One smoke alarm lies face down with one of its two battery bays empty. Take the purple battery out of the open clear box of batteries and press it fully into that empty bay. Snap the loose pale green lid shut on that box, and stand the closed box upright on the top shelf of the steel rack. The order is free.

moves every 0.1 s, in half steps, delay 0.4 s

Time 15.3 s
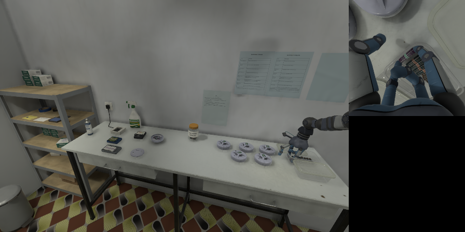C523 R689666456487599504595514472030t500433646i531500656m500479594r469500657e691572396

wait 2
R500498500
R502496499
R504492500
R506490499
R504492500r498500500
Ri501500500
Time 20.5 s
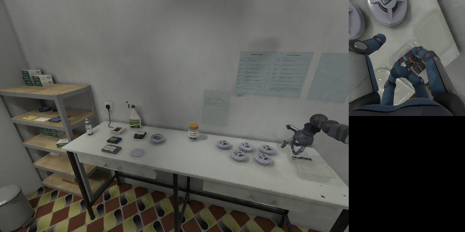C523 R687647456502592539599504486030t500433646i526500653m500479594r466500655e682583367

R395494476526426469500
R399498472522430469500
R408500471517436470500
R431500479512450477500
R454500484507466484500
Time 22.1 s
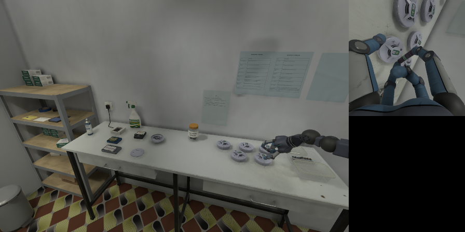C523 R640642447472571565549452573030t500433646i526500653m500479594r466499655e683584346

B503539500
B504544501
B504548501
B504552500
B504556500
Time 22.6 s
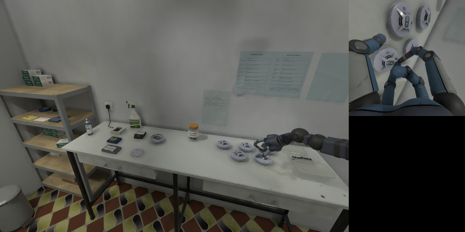C523 R629642452472571565549452573030t500433646i526500653m500479594r466499655e671584350

B504560500
B505564500
B505567500
B505569501
B506570501
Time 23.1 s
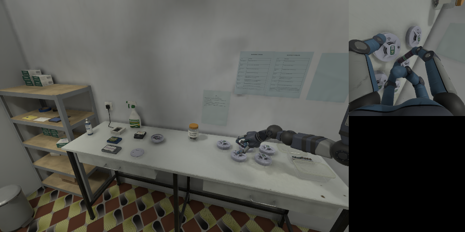C523 R603642462472570565549452573030t500433646i526500653m500479594r466499655e646584360

B506571500
B506572500
B505573501
B505572501
B505571500
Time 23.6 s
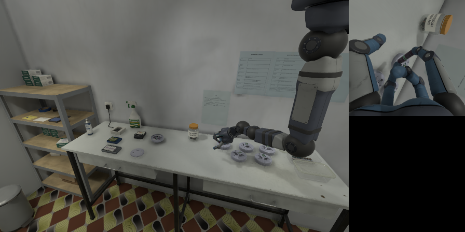C523 R568642475472570565549452573030t500433646i526500653m500479594r466499655e611584374

B506570500
B506568500
B505565501
B504562501
B504559500
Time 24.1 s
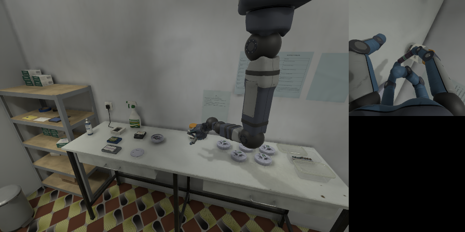C523 R531642489472570565549452573030t500433646i526500653m500479594r466499655e574584388

B505555500
B504551500
B504547500
B503542500
B503536500
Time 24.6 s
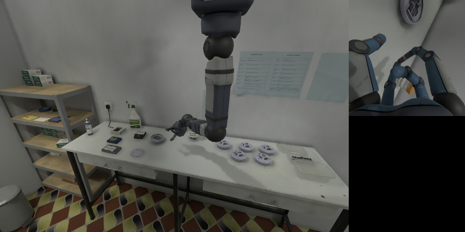C523 R498642502472570565548452573030t500433646i526500653m500479594r466499655e541584401

B502530500
B502525501
B501519501
B501513500
B501507500
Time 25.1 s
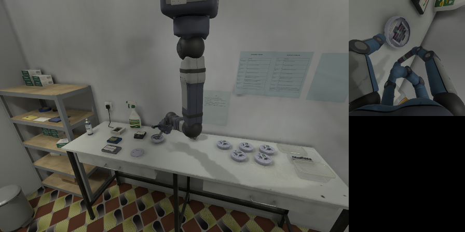C523 R475642511472571565548452573030t500433646i526500653m500479594r466499655e518584410

hold
hold
hold
hold
R498504505494500497500
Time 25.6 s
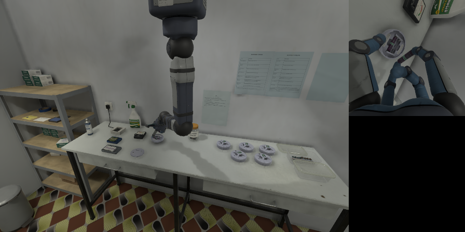C523 R466641515472571565548452573030t500433646i526500653m500479594r466499655e509584413

R497508511484498493500
R494512517477498487500
R493516520471498484500
R489516522468496483500
R492518523465496483500
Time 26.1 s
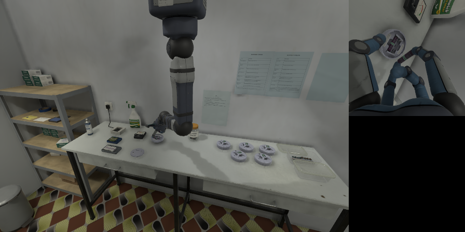C523 R466642515473572564548453574030t500433646i526500653m500479594r466499655e509584414

R494518522465496483500
R492516523466496484500
R491518521466496484500
R493516520469496485500
R493512516475498488500
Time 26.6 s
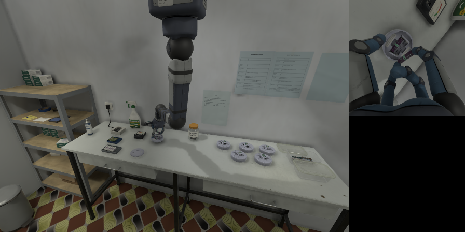C523 R464647519482589541540468586030t500433646i526500653m500479594r466499655e501583432

R497508511483498493500
R498504505491498496500
hold
hold
hold
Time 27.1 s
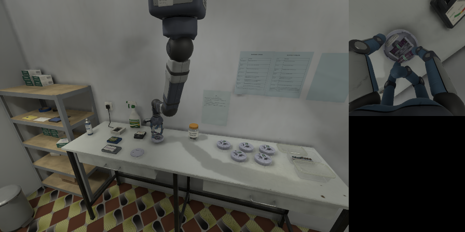C523 R462652524494599514534489593030t500433646i526500653m500479594r466499655e491576455

R498510501492500498500
R498518501485500494500
R498516505488500495500
R500516500491500496500
R500514500
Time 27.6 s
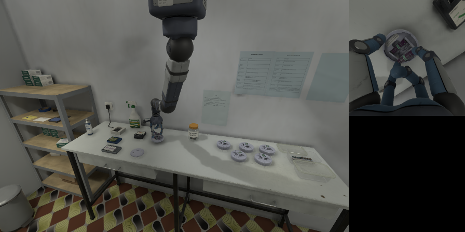C523 R462652525496599510533492594030t500433646i526500653m500479594r466499655e490574459

R498512501
R500510500
hold
hold
R501500497
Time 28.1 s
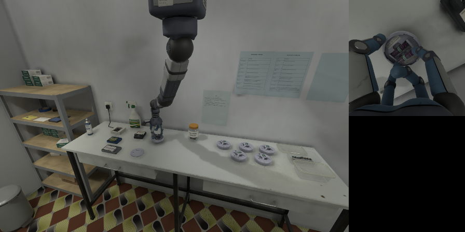C523 R462657525500600500533500595030t500433646i526500653m500479594r466499655e486567468

hold
hold
Rt500493500i510500501r488500500
Rt500494501i512500502r484500501
Rt500491499i506500499r494500499
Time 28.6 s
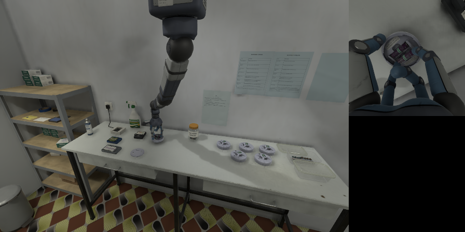C523 R462658525500600500533500595030t500433646i526500653m500479594r466499655e486566469

Rt500491499i506500499r494500499
Rt500491499i506500499r494500499
Rt500493499i506500499r494500498
Rt500493499i506500498r494501498
Rt500493498i506500498r494501498
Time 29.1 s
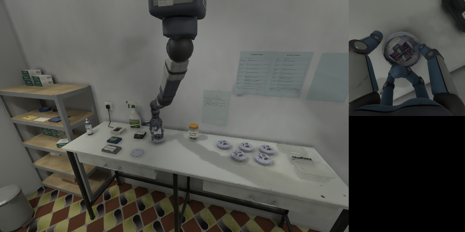C523 R462658525500600500533500595039t500425646i534500653m500479594r456499655e486566469

Rt500493498i506500498r494500498
Rt500493498i506500498r494500498
Rt500494498i506500498r494500498
Rt500494498i506500498r494500497
R500500500500502500500t500493497i507500498r494500497
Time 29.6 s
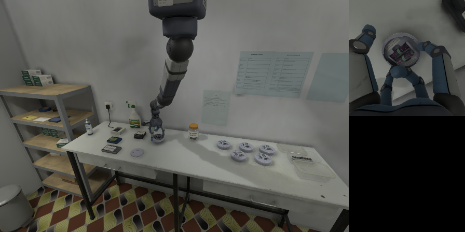C523 R462658525500600500533500595052t500412644i542500651m500479594r448500653e486566469

R502494499500504500500t500493497i508500498
R505488497500506500500t500495497r500500498
R506488494500508500500t500498499
R504490495500508500500t500501500r503500499
R503494496500506500500t500501500r503500499
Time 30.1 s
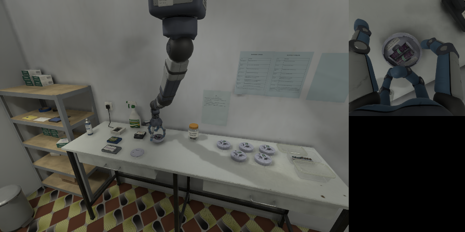C523 R462658525500600500533500594063t500400640i551500648m500479594r439500649e486566469

hold
Rt500499499
R500500500
Ri489500500r510500500
Rt500499500i492500502r510500501
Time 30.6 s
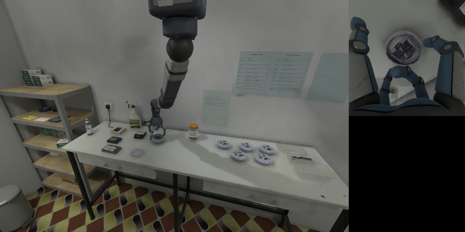C523 R463655524500600501539499592065t500398639i556500647m500479594r442500647e487569465

Ri494500503r506500503
Ri494500502r506500502
Rt500501500i494500502r506500502
Ri494500502r506500502
Ri494500502r506500502
Rt500499500i494500502r506500502
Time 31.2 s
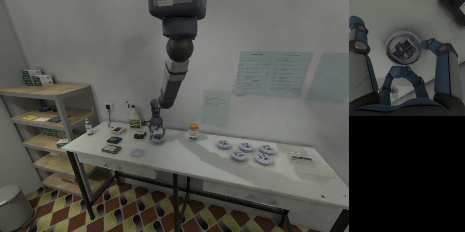C523 R463655524500600500539500592067t500396638i549500649m500479594r451500649e487569465

Ri494500501r507500501
Ri492500501r508500501
Rt500501501i491500500r509500500
Ri490500499r510500499
Rt500502501i489500499r511500498
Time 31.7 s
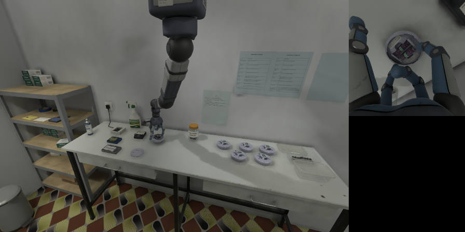C523 R463655524500600500539500592067t500397638i540500652m500479594r460500652e487569465

Ri489500498r511500498
R500508500i489500498r510500498
R500516500t500499499i489500497r510500498
R500518500t500498499i489500497r510500498
R502520499i490499497r510500497
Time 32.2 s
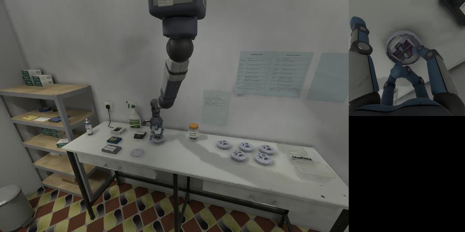C523 R463655524500600500539500592065t500398639i526500651m500479594r474500651e487569465

R503520496i491499498r510500497
R504520491t500502500i490499497r509500497
R504520491r507500498
R504520491r503500500
R504520491t500498499r498501502
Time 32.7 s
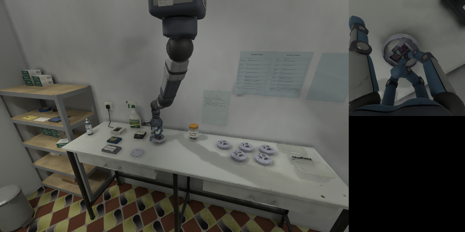C523 R463659524500600501539499592067t500397638i514500649m500479594r490500647e486567467

R507522487497500499500i495500498r493501504
R508520486r486501507
hold
Rr486499507
Rr486498507
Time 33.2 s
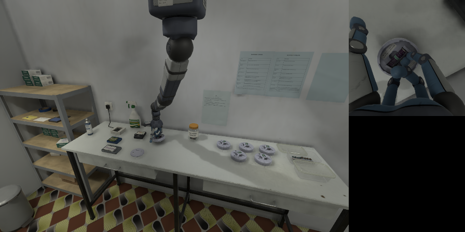C523 R463661524499600501539499592066t500397638i510500648m500479594r500500643e486566469

R507514487
R506508490r486497507
R504500491
R502494495r486497506
R499488503r487499504
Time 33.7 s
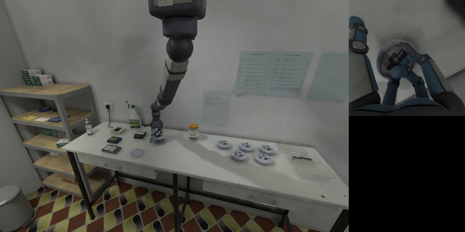C523 R463662524500600501539499592067t500397638i509500648m500479594r499501643e486566469

R497476506r495502501
R499468503r506504498
R499466503508500502500r513504495
R499468503516500507500
R501472497524500510500
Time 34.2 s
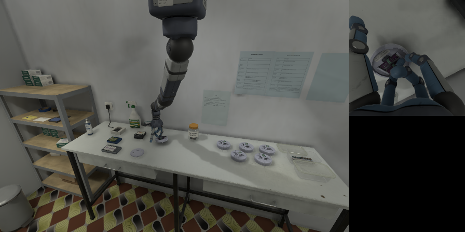C523 R463660523500600500539500592067t500397638i504500646m500479594r482497650e486567468

R502472499529500511500
R501474497533500514500
R500474500535500513500
R499476498533500514500
R498476501530500513500
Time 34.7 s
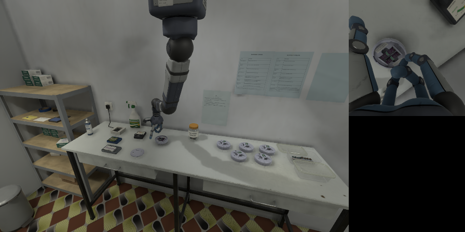C523 R463651524494599514539490591067t500397638i505500646m500479594r492502647e491575457

R503482501524500510500
R500488500517500506500
R500494500
R500498500503500501500
hold
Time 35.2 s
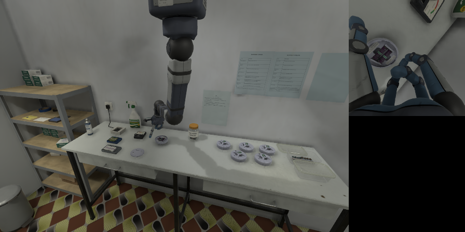C523 R463644525483590541542469585067t500397638i505500646m500479594r492502647e499582438

R500502500
Ri506500501r494500500
Rr494499500
Ri506500500r494498500
Ri506500500r494498500
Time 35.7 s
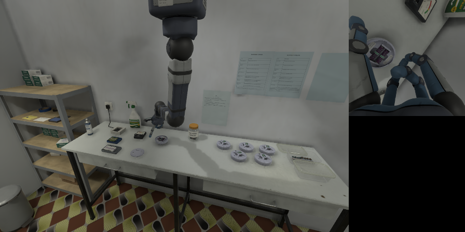C523 R463642525481587546543465583067t500397638i505500646m500479594r492502647e500583434

Ri506500500r494499500
Ri506500500r494500500
Ri506500500r494500499
Ri506500500r494500499
Ri506500499r493500499
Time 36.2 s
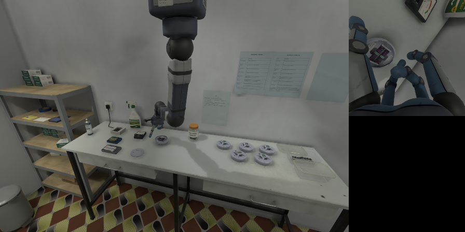C523 R463642525481587546543465583067t500397638i513500646m500479594r485500646e500583434

Ri506500499r492500500
Ri507500500r491500501
Ri509500501r490500501
Ri509500501r490500501
Ri508500500r492500501
